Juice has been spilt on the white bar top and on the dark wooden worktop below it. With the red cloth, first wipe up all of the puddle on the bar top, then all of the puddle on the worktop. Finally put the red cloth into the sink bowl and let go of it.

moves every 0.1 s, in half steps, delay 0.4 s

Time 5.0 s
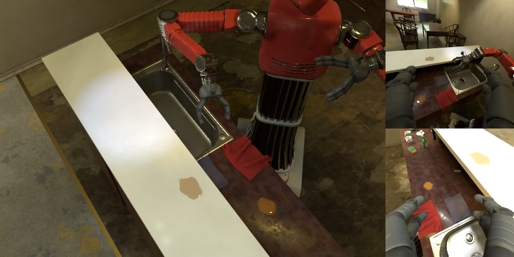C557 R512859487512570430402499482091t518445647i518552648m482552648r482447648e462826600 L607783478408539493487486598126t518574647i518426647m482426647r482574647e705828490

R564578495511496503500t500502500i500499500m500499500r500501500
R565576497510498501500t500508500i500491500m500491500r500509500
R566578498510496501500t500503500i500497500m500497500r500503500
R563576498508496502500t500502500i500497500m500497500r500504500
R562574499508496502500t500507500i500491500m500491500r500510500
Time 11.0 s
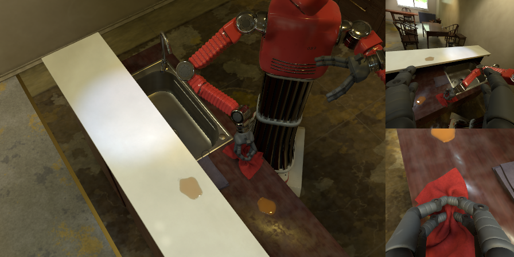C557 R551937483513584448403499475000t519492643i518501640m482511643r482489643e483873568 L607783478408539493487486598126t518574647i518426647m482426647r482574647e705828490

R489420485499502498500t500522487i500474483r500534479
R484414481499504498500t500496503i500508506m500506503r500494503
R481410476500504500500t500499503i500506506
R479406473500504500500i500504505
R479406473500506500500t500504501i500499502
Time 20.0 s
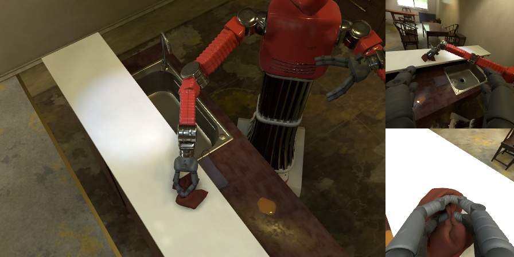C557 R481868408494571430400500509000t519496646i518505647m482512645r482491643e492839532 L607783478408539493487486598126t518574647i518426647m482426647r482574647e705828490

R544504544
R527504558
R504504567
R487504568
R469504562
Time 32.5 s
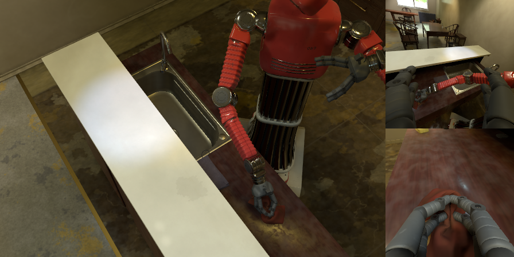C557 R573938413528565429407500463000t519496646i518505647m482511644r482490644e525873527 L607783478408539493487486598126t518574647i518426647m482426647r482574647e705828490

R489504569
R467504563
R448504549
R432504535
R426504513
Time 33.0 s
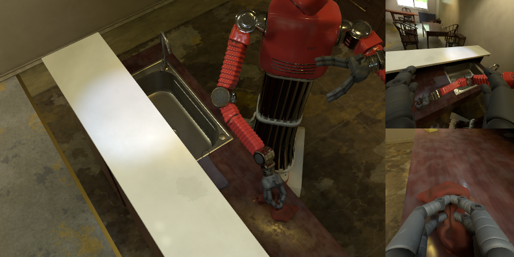C557 R582937424528565429407500463000t519496646i518505647m482511644r482489645e524879532 L607783478408539493487486598126t518574647i518426647m482426647r482574647e705828490

R425504495
R432504471
R445504453
R465504440
R486504432
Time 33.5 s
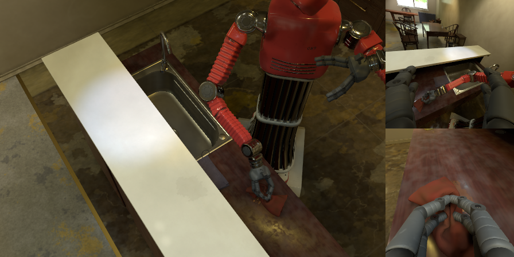C557 R568938433528565429407500463000t519496646i518505647m482510644r482489645e510881542 L607783478408539493487486598126t518574647i518426647m482426647r482574647e705828490

R511502431
R535502440
R554502454
R567502468
R574502487
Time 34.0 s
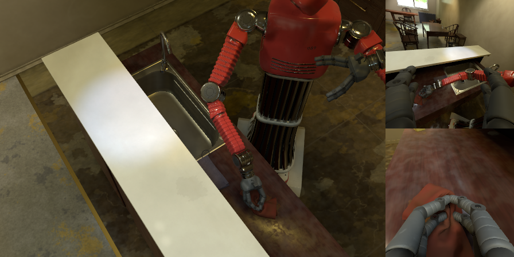C557 R559938419528565429407500463000t519496646i518505647m482511644r482489644e512873533 L607783478408539493487486598126t518574647i518426647m482426647r482574647e705828490

R576502507
R567504530
R558504547
R534504561
R515504573
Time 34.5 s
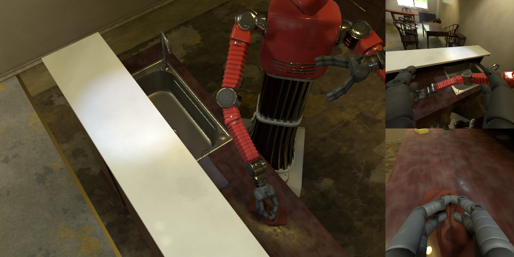C557 R574938410527565429407500463000t519496646i518505647m482511644r482490644e529870523 L607783478408539493487486598126t518574647i518426647m482426647r482574647e705828490

R486504571
R465504562
R446504546
R432504526
R426504500
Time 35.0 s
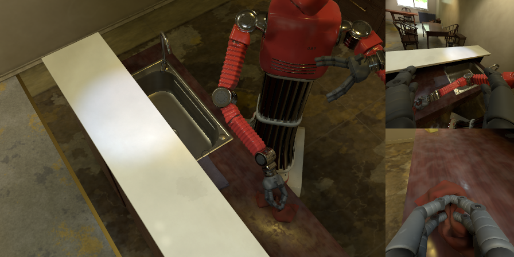C557 R584938424528565429407500463000t519496646i518505647m482511644r482489645e525877530 L608783478408539493487486598126t518574647i518426647m482426647r482574647e705828490

R433502477
R451502457
R476498447
R494476462
R506448483
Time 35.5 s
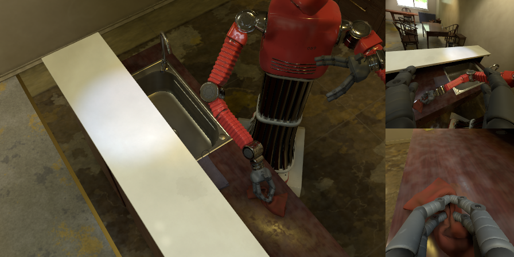C557 R569938430528565429407500463000t519496646i518505647m482510644r482489645e511878539 L607783478408539493487486598126t518574647i518426647m482426647r482574647e705828490

R512420497
R514406508
R502404520
R483412531503502501500
R456428547511510503500
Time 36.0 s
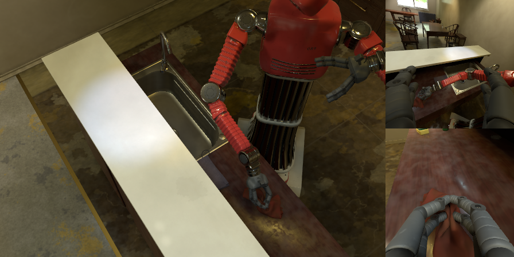C557 R566931421528565430407500464000t519496646i518505647m482511644r482489645e512871532 L607783478408539493487486598126t518574647i518426647m482426647r482574647e705828490

R435448564519516505500
R421462572519518505500
R417472572519516505500
R416478570519516505500
R425480565516514504500
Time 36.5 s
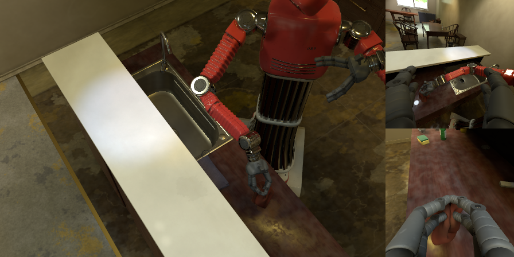C557 R560910429523569432405500469000t519496646i518505647m482511644r482489645e501864535 L607783478408539493487486598126t518574647i518426647m482426647r482574647e705828490

R440484552514512504500
R462488534510508501500
R481492516
R494496506
hold
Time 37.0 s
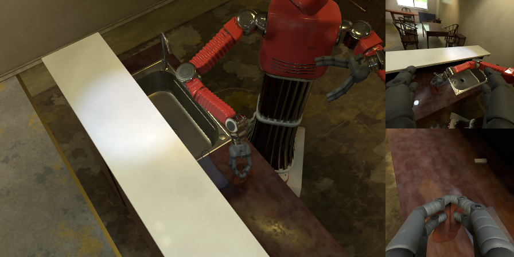C557 R539903448510580441402500483000t519496646i518505647m482511645r482489644e485856547 L607783478408539493487486598126t518574647i518426647m482426647r482574647e705828490

hold
hold
hold
hold
hold
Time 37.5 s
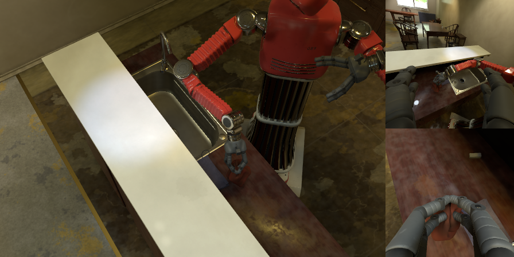C557 R535903451509582443401500485000t519496646i518505647m482511645r482489644e481854550 L607783478408539493487486598126t518574647i518426647m482426647r482574647e705828490

hold
hold
R492498510500508500500
R480498521500514500500
R468498533500522500500
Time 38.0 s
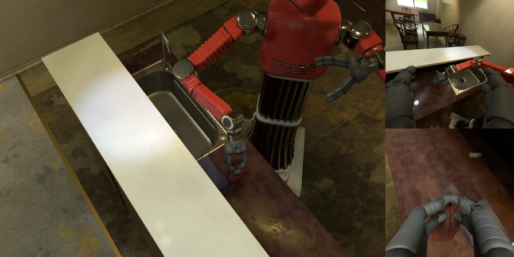C557 R535903451509582443401500485000t519496646i518505647m482511645r482489644e482854550 L607783478408539493487486598126t518574647i518426647m482426647r482574647e705828490

R459498540500530500500
R451500547500534500500
R448500546500536500500
R446500550502538499500
R448498549502538499500
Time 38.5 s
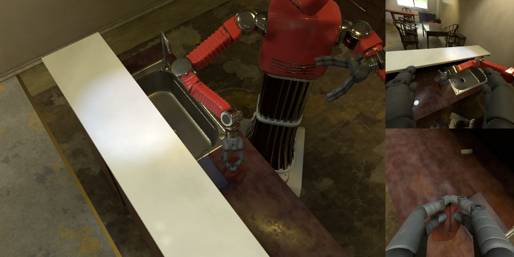C557 R530903455501582442400500498000t519496646i518505647m482511645r482490644e480854553 L607783478408539493487486598126t518574647i518426647m482426647r482574647e705828490

R448500549500538500500
R448500546500538500500
R447500548503538501500e485486525
R448498546503536501500e486486524
R447498548500538500500
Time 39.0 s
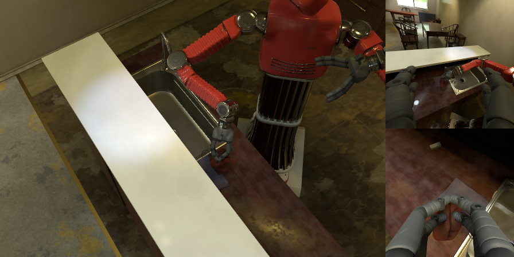C557 R515903468483582445405501531000t519496646i518505647m482511645r482490644e474854563 L607783478408539493487486598126t518574647i518426647m482426647r482574647e705828490

R449500548500536500500
R445500549500538500500
R447500548500538500500
R448500546502538499500
R448498546502536499500
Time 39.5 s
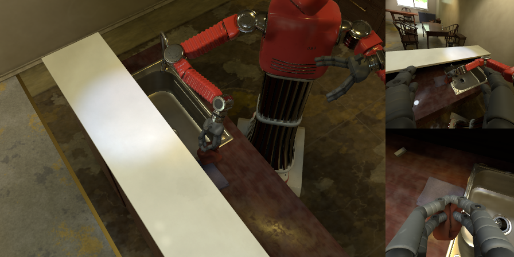C557 R500904481465582455421501562000t519496646i518505647m482511645r482490644e471851571 L607783478408539493487486598126t518574647i518426647m482426647r482574647e705828490

R448500546501536502500
R448504546501538502500
R455506538500538500500m500464476
R460510535502538499500r500534478
R465514532502536499500
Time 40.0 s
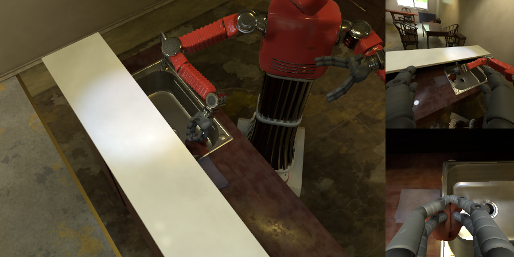C557 R485904494453583470447501585000t519496646i518505647m482511645r482490644e468849579 L607783478408539493487486598126t518574647i518426647m482426647r482574647e705828490

R468518528500536500500
R468526528500528500500
R470538527500518500500
R471556526500510500500
R475574524
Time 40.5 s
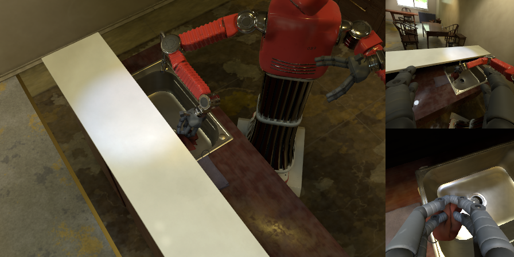C557 R474908505445583488479500598000t519496646i518505647m482511645r482490644e467848583 L607783478408539493487486598126t518574647i518426647m482426647r482574647e705828490

R482582517
R492584510
R498588504
R500586500
R503590501e519540482
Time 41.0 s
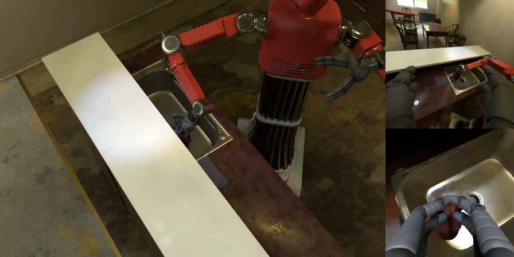C557 R466923511444583495491500600000t519496646i518505647m482512645r482490644e467850586 L607783478408539493487486598126t518574647i518426647m482426647r482574647e705828490

R501588502
R501582502
R501578502
R500560500
R501540502
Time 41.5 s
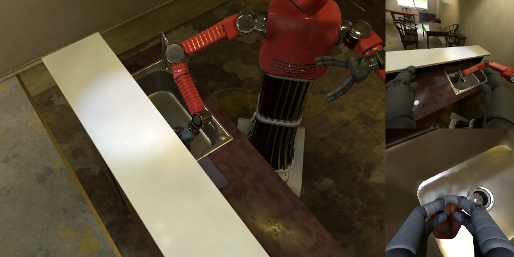C557 R465948512444583495491500600000t519496646i518505647m482512645r482490644e471860583 L607783478408539493487486598126t518574647i518426647m482426647r482574647e705828490

R501518502
hold
hold
hold
hold
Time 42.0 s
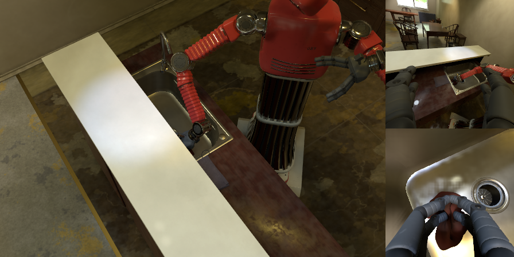C557 R465965512444583495490500600000t519496646i518505647m482511645r482490644e477869580 L607783478408539493487486598126t518574647i518426647m482426647r482574647e705828490

Rt500525484i500463473m500468480r500530482
Rt500506494i500484489m500486492r500512494
Rt500484499i500513498m500509500r500490501
Rt500481500i500524500m500516501r500481503
Rt500479502i500524502m500518502r500479503
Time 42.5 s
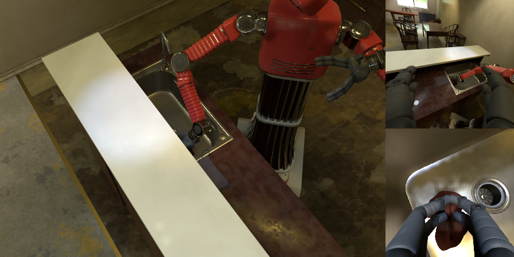C557 R465965512444583495490500600000t519496646i518505647m482512645r482490644e477870580 L607783478408539493487486598126t518574647i518426647m482426647r482574647e705828490

Rt500488501m500513501r500486502
Rm500504500r500496500
hold
R501488502t500497500i500503500m500501500r500499500
R501470502
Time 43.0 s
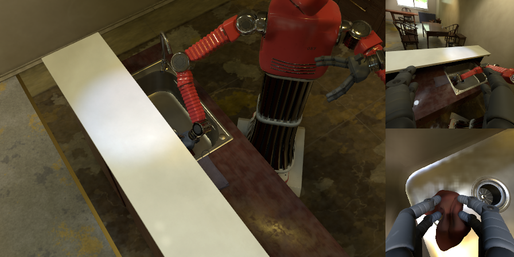C557 R465965512444583495491500600035t519474647i518525647m482528647r482472647e477870580 L607783478408539493487486598126t518574647i518426647m482426647r482574647e705828490

R500448500t500497500i500504500m500502500r500497500
R500432500t500496500i500505500m500504500r500496500
R502424499t500497500i500503500m500503500r500497500
R502422496t500495500i500505500m500505500r500495500
R505414493t500498500i500502500m500503500r500497500
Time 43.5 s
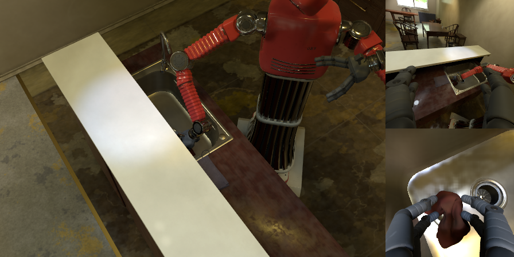C557 R466961512444583495491500600045t519469647i518530647m482531646r482469647e476868580 L607783478408539493487486598126t518574647i518426647m482426647r482574647e705828490

R509406488t500495500i500505500m500505500r500495500
R511398484t500498500i500503500m500503500r500498500
R512394481t500496500i500505500m500504500r500496500
R512396481t500498500i500503500
R511404484t500496500i500504500m500504500r500496500
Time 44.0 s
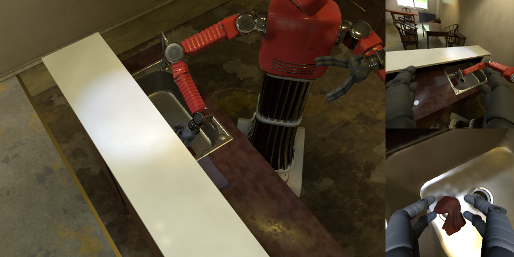C557 R466940510444583494490500600056t519464647i518536647m482536646r482464647e471859583 L607783478408539493487486598126t518574647i518426647m482426647r482574647e705828490

R509420488i500502500
R507444491i500502500r500497500
R504468495t500499500
R502486499m500501500r500499500
Ri500501500
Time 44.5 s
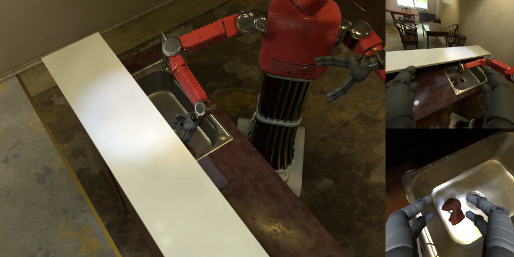C557 R470913506444583494490501600066t519459647i518541647m482541646r482459647e468851582 L607783478408539493487486598126t518574647i518426647m482426647r482574647e705828490

hold
hold
hold
hold
hold
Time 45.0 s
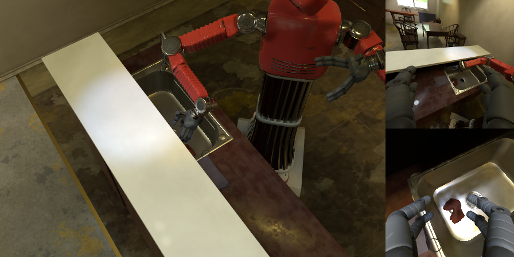C557 R470908505444583495491500600069t519457647i518542647m482543646r482457647e467849581 L607783478408539493487486598126t518574647i518426647m482426647r482574647e705828490

hold
hold
hold
hold
hold
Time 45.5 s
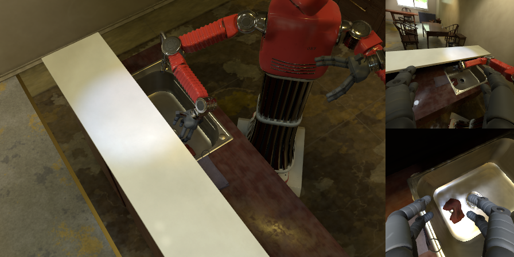C557 R470908505444583495491500600069t519457647i518543647m482543646r482457647e467849581 L607783478408539493487486598126t518574647i518426647m482426647r482574647e705828490

hold
hold
hold
hold
hold
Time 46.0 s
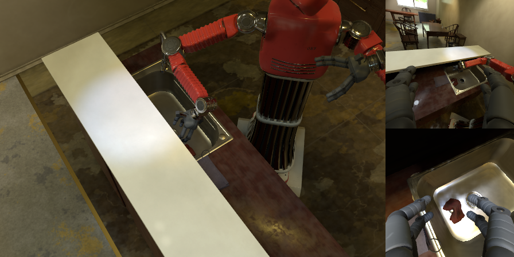C557 R470908505444583495491500600069t519457647i518543647m482543646r482457647e467849581 L607783478408539493487486598126t518574647i518426647m482426647r482574647e705828490

hold
hold
hold
hold
hold
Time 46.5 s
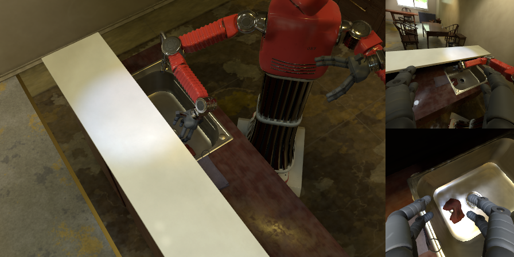C557 R470908505444583495491500600069t519457647i518543647m482543646r482457647e467849581 L607783478408539493487486598126t518574647i518426647m482426647r482574647e705828490

done
